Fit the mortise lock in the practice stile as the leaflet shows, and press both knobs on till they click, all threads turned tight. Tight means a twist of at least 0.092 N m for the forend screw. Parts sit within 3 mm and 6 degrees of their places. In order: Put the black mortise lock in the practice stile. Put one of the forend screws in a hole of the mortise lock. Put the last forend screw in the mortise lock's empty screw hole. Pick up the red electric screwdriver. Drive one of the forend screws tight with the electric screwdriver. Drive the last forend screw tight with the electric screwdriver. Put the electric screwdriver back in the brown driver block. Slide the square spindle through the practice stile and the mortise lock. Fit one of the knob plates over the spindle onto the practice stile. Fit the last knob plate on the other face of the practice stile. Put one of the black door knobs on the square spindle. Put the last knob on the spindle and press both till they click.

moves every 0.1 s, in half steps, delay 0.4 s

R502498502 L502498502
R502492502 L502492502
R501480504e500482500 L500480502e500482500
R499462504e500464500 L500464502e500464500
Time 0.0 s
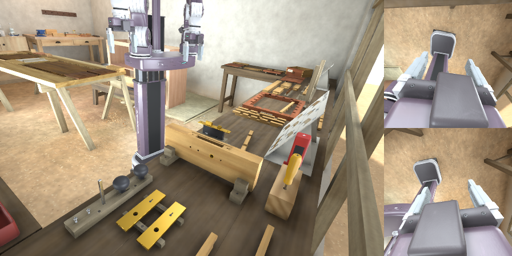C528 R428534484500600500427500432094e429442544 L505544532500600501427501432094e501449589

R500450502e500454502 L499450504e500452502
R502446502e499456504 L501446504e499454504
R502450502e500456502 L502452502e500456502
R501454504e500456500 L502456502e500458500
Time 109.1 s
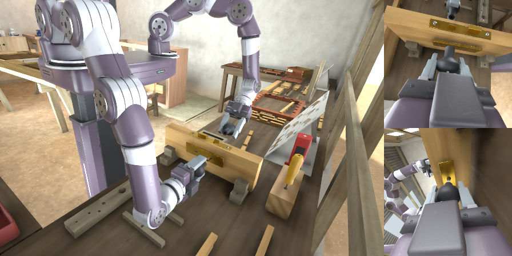C528 R516603382557499582501600500049e465539350 L541595418459571443418499558050e543489457

R508496517 L490510489
R507496514500500500500 L487500485
R507498514 L487498485
R509498515 L487498485
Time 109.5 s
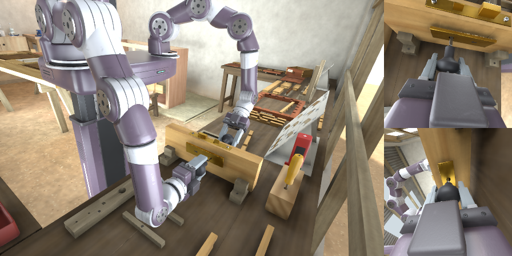C528 R517604384557499582501600500049e466539351 L542608418459571442418500557050e544501457

R510498516 L487498485
R510498516 L487498485
R508498517 L487498485
R507498514 L487498485
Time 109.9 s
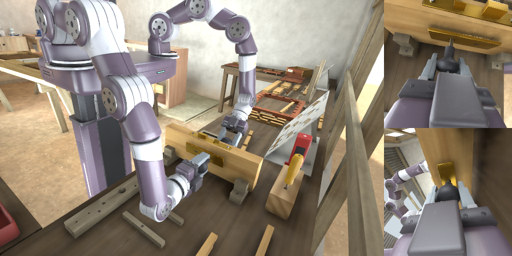C528 R519603387557500582500600500049e468538353 L540609416460571442418500557050e543502455

R506498511 L490498489
R506498511 L491498491
R506498511 L492500490
R507498514 L488500488
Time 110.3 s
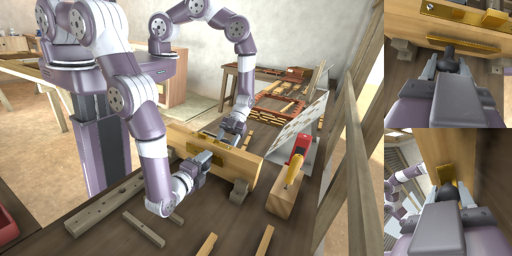C528 R522603391557500582500600500049e470538356 L537609412460571442418500557050e542502452

R509498518 L487502485
R509498518 L487502485
R509498518 L486502483
hold
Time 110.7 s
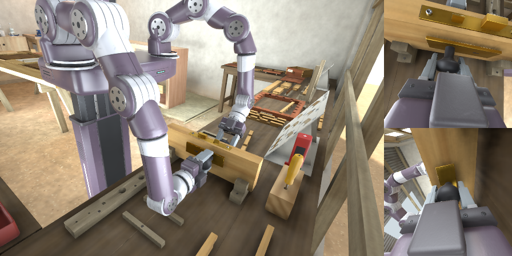C528 R522603392557500582500600500049e471538356 L537609411460571442418500557050e541501451

R509498518
hold
hold
R503498508 L494502495
R496496500 L499500502
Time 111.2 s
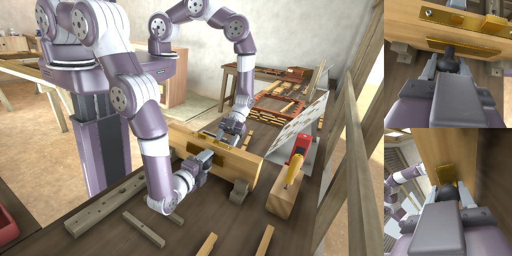C528 R523604392558500582500600500049e471538357 L536609411460571442418500557050e541501451

R495496497 L500500504
hold
hold
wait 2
R497498501500500500500 L497498501
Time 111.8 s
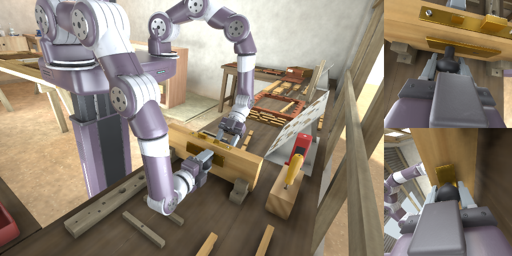C528 R523604392558500582501600500049e471538357 L536609411460571442418500557050e541501451

hold
hold
hold
R497498501500500500523 L497498501500500500522
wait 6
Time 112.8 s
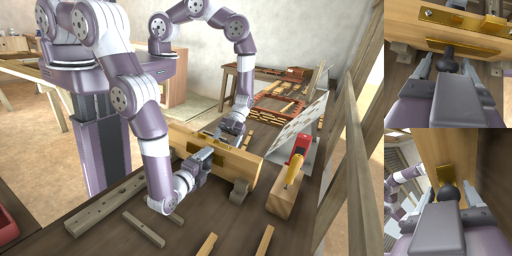C528 R523604392558500582501600500072e471538357 L536609411460571442418500557072e541501451

hold
R494498495 L502492505
R482498476 L511480518
R466496455 L522462534
R452492436 L529440547
R451476435 L529420547
R466444455 L518408533
R483426479500498500500 L508410517
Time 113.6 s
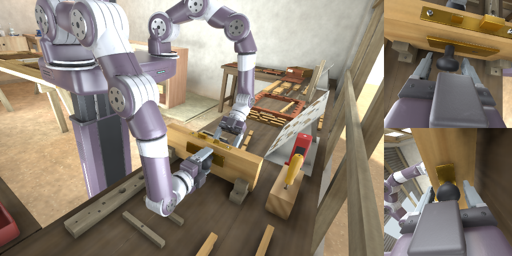C528 R521604390558500582500600500072e470539355 L538607413460571442418500557072e542500452

R494432493 L502428505
R498454499 L499452502
R499476502 L498476499
L498492499
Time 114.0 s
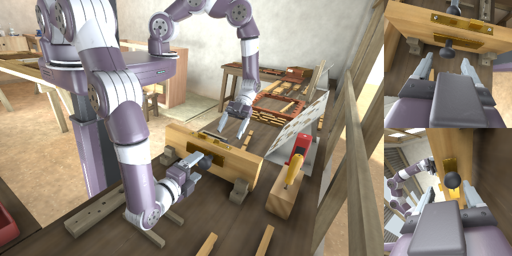C528 R513599378558500581500600500072e464533346 L543592421460571442418501557072e542487460

hold
hold
hold
hold
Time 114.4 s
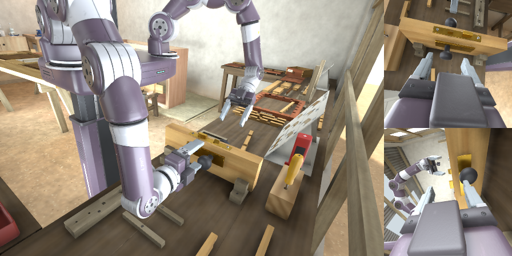C528 R512589378558500582500600500072e465523344 L544582422460571442418500557072e539478461

hold
hold
hold
hold
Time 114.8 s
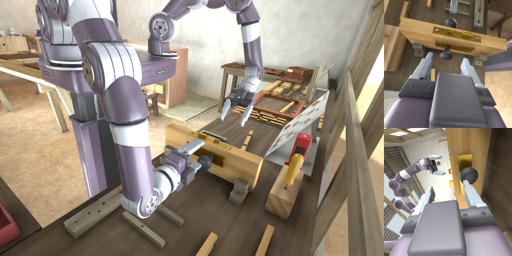C528 R512589378557500582500600500072e465523344 L544582422460571442418500557072e539478461

hold
hold
hold
hold
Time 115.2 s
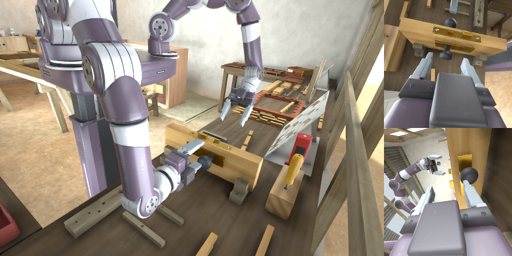C528 R512589378557500582500600500072e465523344 L544582422460571442418500557072e539478461

done
